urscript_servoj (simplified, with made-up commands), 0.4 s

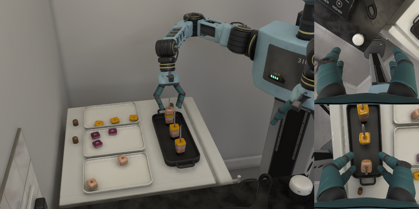R joints 104 105 -103 129 -81 71 -119, 373 -335 115, 25 33 -91, 79 -61 0, 51, tips 19 -35 132, 19 33 131, -19 34 131, -19 -34 131. L joints 118 47 -89 109 -64 104 -25, 398 163 284, 0 0 -100, 0 -100 0, 112, tips 19 66 131, 19 -66 131, -19 -66 131, -19 66 131. Torso joints 683. Base. Camera 1164 384 837, -59 -59 -56, -70 71 -1
right: servoj([1.8131, 1.8306, -1.8004, 2.2586, -1.4128, 1.2438, -2.0811])
right: rq_move(138)
right: set_thumb([0.019, -0.035, 0.132])
right: set_index([0.019, 0.033, 0.131])
right: set_middle([-0.019, 0.034, 0.131])
right: set_ring([-0.019, -0.034, 0.131])
left: servoj([2.0648, 0.8279, -1.5514, 1.9080, -1.1194, 1.8140, -0.4312])
left: rq_move(0)
left: set_thumb([0.019, 0.066, 0.131])
left: set_index([0.019, -0.066, 0.131])
left: set_middle([-0.019, -0.066, 0.131])
left: set_ring([-0.019, 0.066, 0.131])
set_torso([0.683])
set_base([0.000, 0.000, 0.0000])

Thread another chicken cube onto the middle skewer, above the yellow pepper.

right: servoj([1.8503, 1.5334, -1.7134, 2.0824, -1.4974, 1.2665, -1.5514])
right: rq_move(132)
right: set_thumb([0.019, -0.035, 0.131])
right: set_index([0.019, 0.034, 0.132])
right: set_middle([-0.019, 0.036, 0.131])
right: set_ring([-0.019, -0.036, 0.131])
left: servoj([2.0638, 0.8263, -1.5520, 1.9048, -1.1203, 1.8140, -0.4332])
